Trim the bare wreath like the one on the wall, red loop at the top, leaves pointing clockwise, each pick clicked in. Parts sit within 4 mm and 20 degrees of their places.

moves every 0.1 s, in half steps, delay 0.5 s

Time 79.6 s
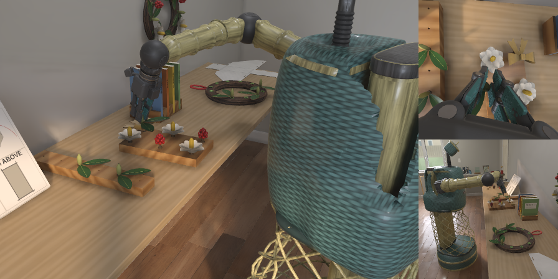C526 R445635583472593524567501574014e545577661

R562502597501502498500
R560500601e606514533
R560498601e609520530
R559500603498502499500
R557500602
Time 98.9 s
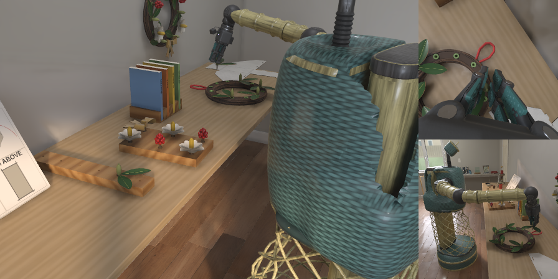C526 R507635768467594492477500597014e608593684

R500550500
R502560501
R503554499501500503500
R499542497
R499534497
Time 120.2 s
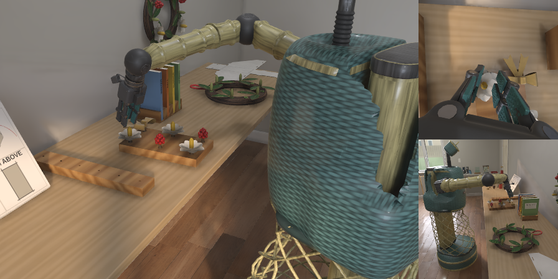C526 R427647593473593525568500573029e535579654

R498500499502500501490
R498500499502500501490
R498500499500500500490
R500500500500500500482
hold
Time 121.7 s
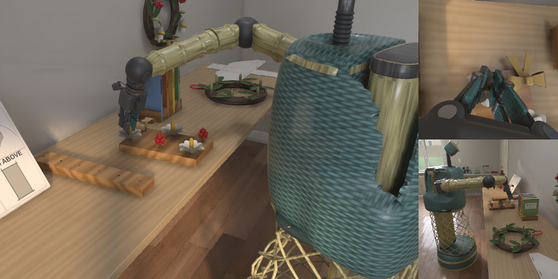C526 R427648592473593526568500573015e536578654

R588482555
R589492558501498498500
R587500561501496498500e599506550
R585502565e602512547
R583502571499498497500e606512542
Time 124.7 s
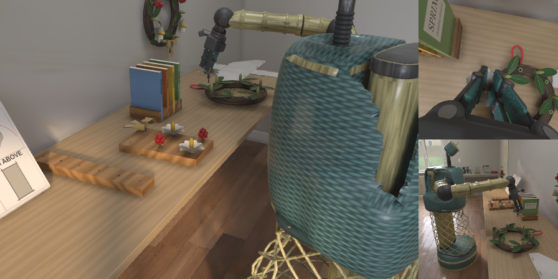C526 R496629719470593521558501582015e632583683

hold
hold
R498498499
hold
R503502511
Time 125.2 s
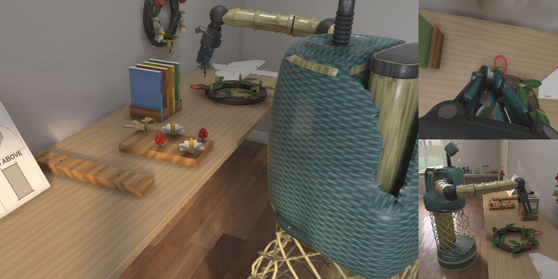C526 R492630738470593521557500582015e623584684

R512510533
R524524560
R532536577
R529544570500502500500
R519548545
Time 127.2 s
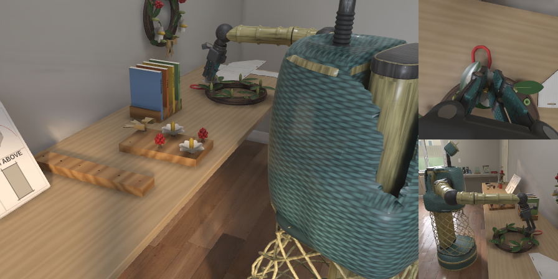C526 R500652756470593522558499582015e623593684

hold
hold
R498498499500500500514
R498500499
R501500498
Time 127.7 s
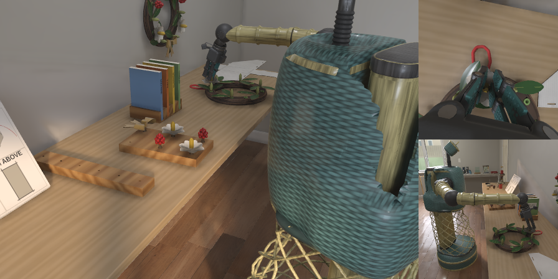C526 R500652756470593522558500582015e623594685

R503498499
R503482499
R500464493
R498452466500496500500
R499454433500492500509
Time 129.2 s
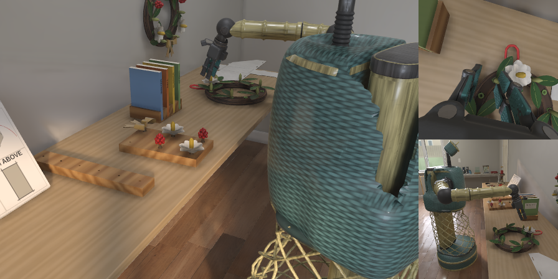C526 R499642723468593518547499588038e636589683

R489498389498486499500e490498501
R489500389498486499500e487500501
R490500392498488499500e486502503
R491500393498488499500
R490500392498488499500
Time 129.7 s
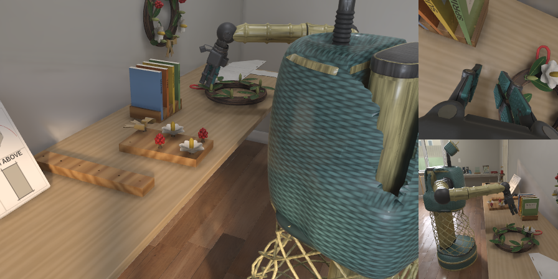C526 R498642695467593515538499593038e638587683

R490502392498488499500
R490500392498488499500
R488500394498488499500e457498504
R488500394498488499500
R488500394498488499500
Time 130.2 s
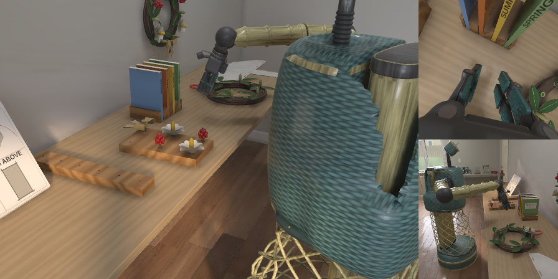C526 R496642668466593511528499596038e635587683

R487500393500486500500
R486500394500486500500
R486500394498488499500e425496496
R485500396498488499500
R483500395500488500500
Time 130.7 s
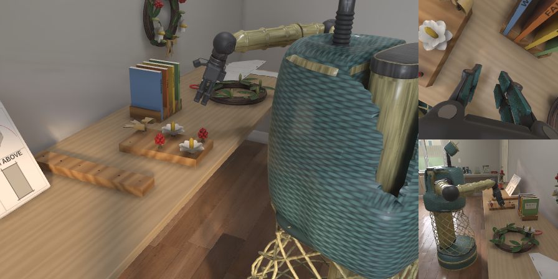C526 R493642636465594506516499599038e620584684

R483498395500488500500
R484498393498488499500e409494483
R483500395498488499500
R482502397498488499500
R483502400500488500500
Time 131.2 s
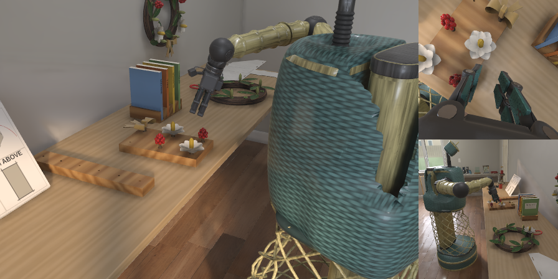C526 R489642608465594502504499600038e599581682

R485504418500490500500e424498474
R491506443500492500500
R495504471
hold
hold
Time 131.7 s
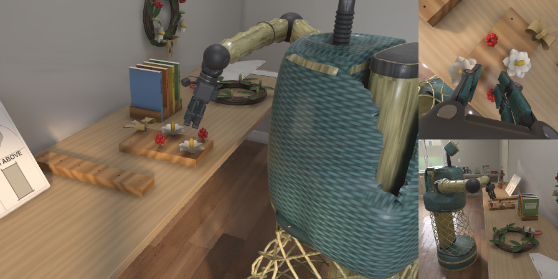C526 R485642582466594499494500600038e578578677

hold
hold
hold
R500500500
hold
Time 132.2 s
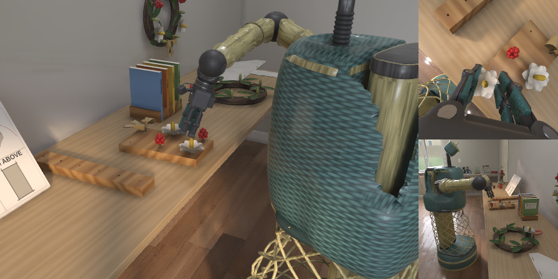C526 R482643568466594497489499599038e565577672

R502500501
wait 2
R500516500500500500491
R501534498
R501542498
R498540499
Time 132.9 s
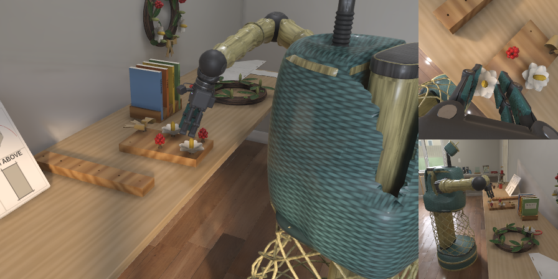C526 R482643568466594497489499599038e566577672

R499530497e494524501
R500516500498500499471e501518503
Re503506502
R500500500500500500500
hold
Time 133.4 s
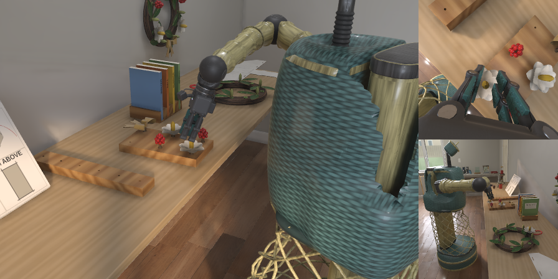C526 R482650568466594497489499599029e564582672

R501498498
R500486500
R500468500
R500444500
R503426507500502500500e518460502
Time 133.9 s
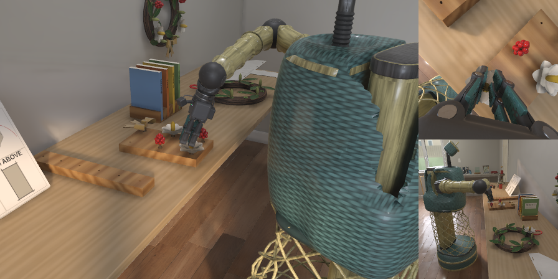C526 R482653568466594496489500599015e564584673

R510420532500508500500e543460510
R520426562500516500500e571458518
R530448587500524500500e594478528
R536472600500528500500
R537492608501530498500
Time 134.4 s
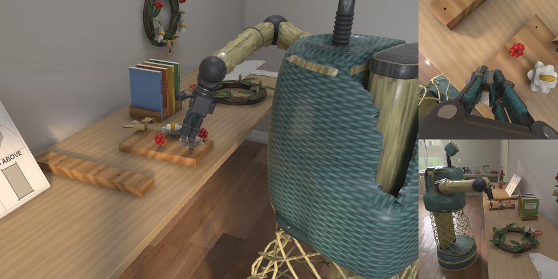C526 R483644568466594496489500599015e567577673

R537498610501530498500e604510522
R537500608503530499500e602512519
R538500609502530501500e600516513
R538500609500532500500
R538502609501532498500
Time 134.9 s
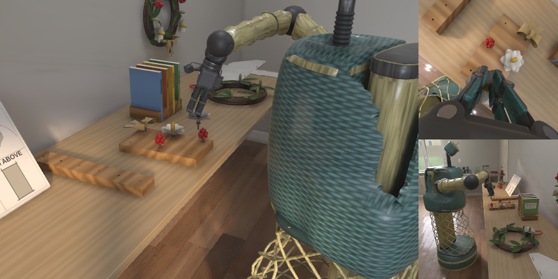C526 R490630589466594502508501600015e592572679

R538500609501530498500
R537498608503530499500e585514499
R538500609503530499500e578520497
R538502609501530498500e574516494
R537500608500530500500e565514491
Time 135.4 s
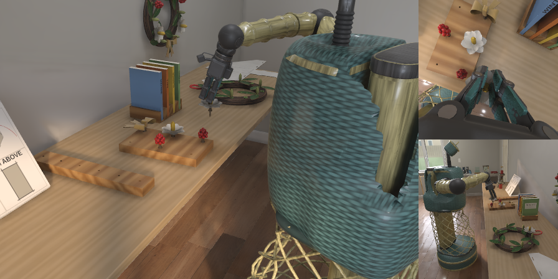C526 R500630619468594512536501593015e619576683

R538500606502530501500e559514489
R538500606503530499500e553512491
R537498608501530498500e546510491
R537498608500530500500e541512490
R539500607502530501500
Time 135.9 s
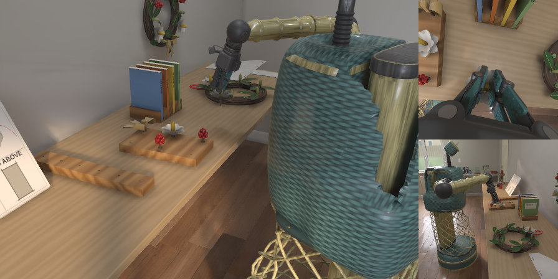C526 R511630650473594520560500580015e641580681

R539500607503530499500
R537500608501530498500
R537498608501530498500
R539498607503530499500
R539498607503530499500e511508497
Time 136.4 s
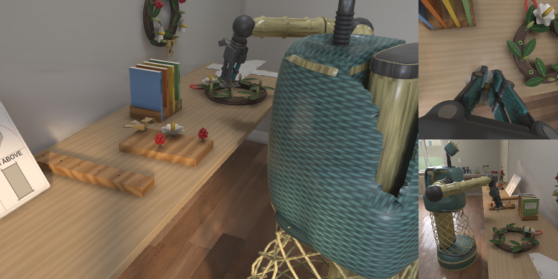C526 R522630679480594526580501560015e654583678

R537498608503530499500e502512501
R537500608502532501500e500502500
R537500608502532501500e494498501
R538496606503530499500e488502504
R537496608503530499500
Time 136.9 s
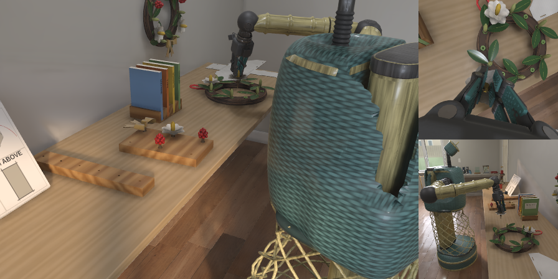C526 R533630709488594531594500535015e660585677

R537498608503530499500
R537498608503530499500
R537498608503530499500
R535498602503528499500
R526500582503524499500
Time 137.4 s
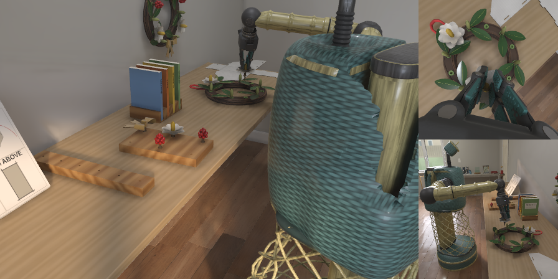C526 R544630739498594533600500507015e658585677

R518500558503518499500e469502509
R507498530e482508506
Re493506503
hold
hold
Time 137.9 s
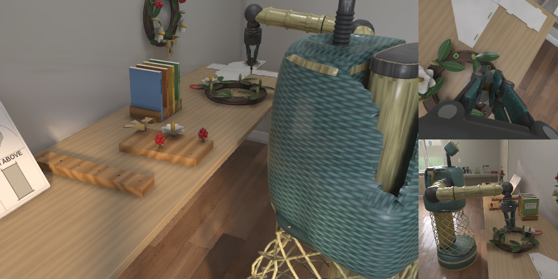C526 R555630767507594532598500479015e649584680

hold
hold
R498496496
hold
hold
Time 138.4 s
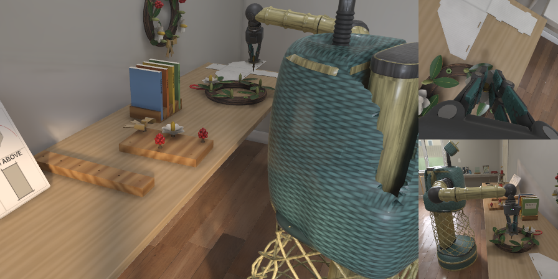C526 R557631773509594533596500474015e647585680

R499498497
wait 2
R499520502
R498544503
R498554503499502502500
R499548502
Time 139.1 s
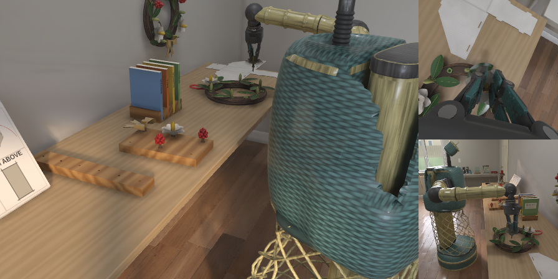C526 R557630773509594533597500474015e647585680

R501540498502500501500
R499532497
R499530497
R498530499
R500530500
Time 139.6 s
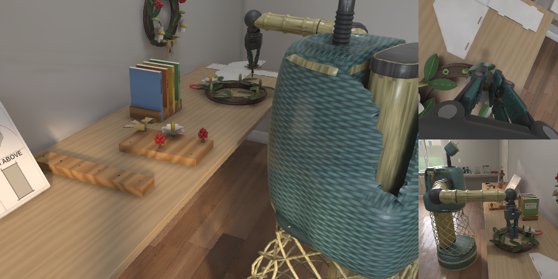C526 R557641774509594532596500473015e647588681

R500526500
R499522497
R499518497
R499514497
hold
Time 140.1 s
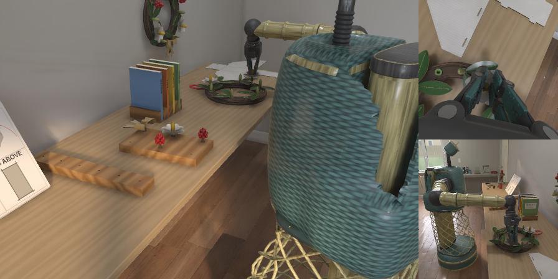C526 R557650774509594533596501473015e647591681

R499504497
R499496497
R499494497
hold
hold
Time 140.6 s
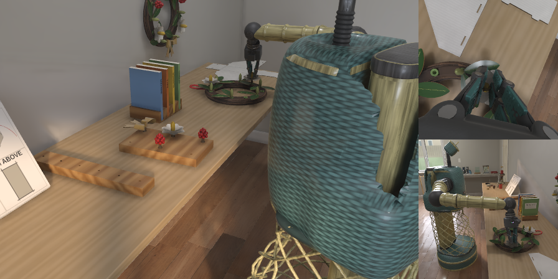C526 R557652774508594533596501473015e647591681

R499496497500500500514
R498498499
hold
R501496498
R502480497
R500462493
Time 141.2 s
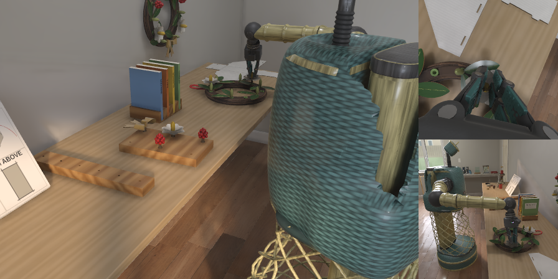C526 R557652774508594533596501473015e648591681

R484454469
R467456439500500500509
R456472419e506496499
R451486408
R449498404
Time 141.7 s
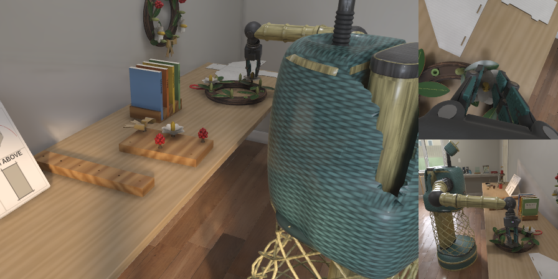C526 R557649774508594533596501473029e648590681

R447498403
R447498403498500499500
R447498403e483500504
R445500402
R447502403
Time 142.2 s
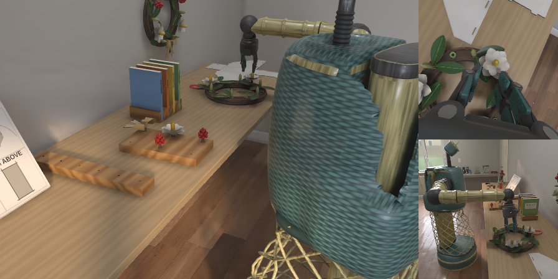C526 R547642755508594533596501473038e650587680

R447500403
R448500402
R449498404e462500507
R449498404
R449500404
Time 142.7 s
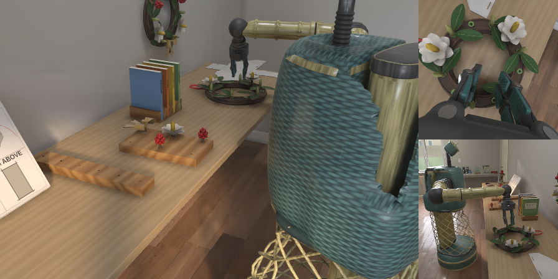C526 R533642729508594533596501473038e645586681

R447500403
R449500404
R451500405e439498504
R449500407
R449500404498498499500
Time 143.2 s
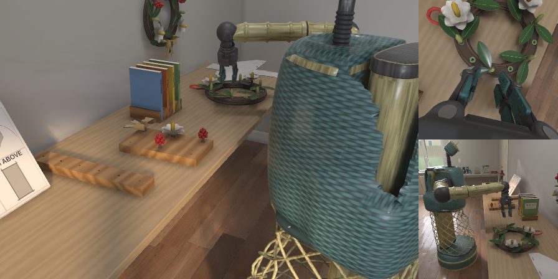C526 R519642703508594533596501473038e634584683

R449498404
R449500404e422496496
R449500407e423498495
R449500407e423496492
R449500404e413474484
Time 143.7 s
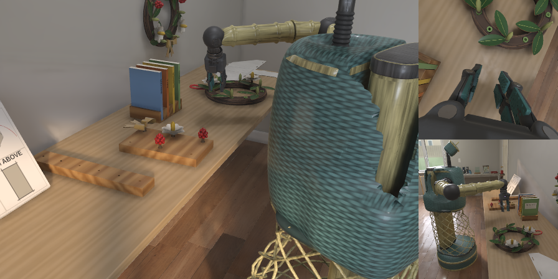C526 R506642678508594533596501473038e617582684

R449500404e417454479
R451498405e414464475
R451498405e416486476
R449500407e411498473
R449502407e411498468
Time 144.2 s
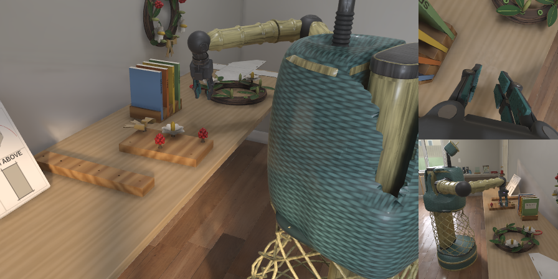C526 R492642652508594532597500474038e595579681

R451500405e412474459
R451500408e416456453
R461502426e432466458
R472506447e453492473
R487504475
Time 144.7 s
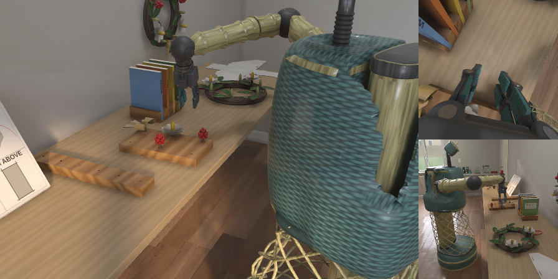C526 R478642626509594532596500474038e570574673

hold
R500500500
hold
hold
hold
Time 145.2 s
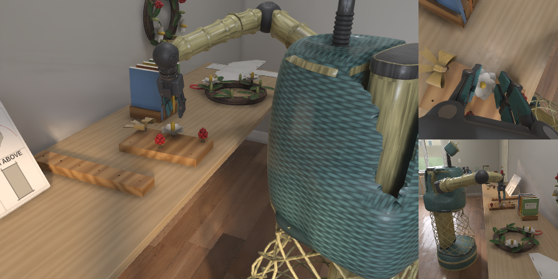C526 R468643606509594532596500474038e554568664

R502500501
R503502502
hold
hold
hold
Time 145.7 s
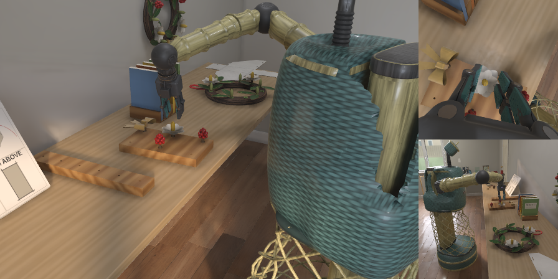C526 R467643606508594532597500474038e554568664

R497514501502498501491
R494532501
R494540501
R497538501
R499526497
R501516498499500502471
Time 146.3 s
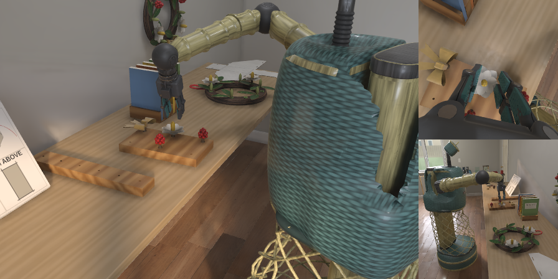C526 R468643607508594532597500474038e554568665

hold
R500502500500500500500
hold
R498500499
R500488500
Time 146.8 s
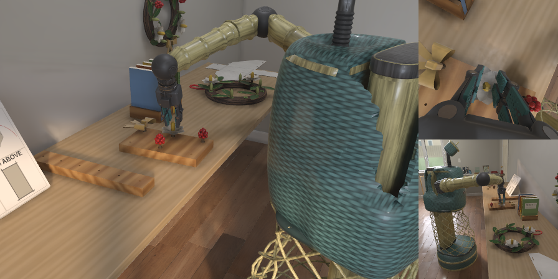C526 R467652607508594533597501475026e553572665

R500470500e506490501
R500448500e511482502
R504436505500496500500
R520432529500482500500
R536438556500468500500
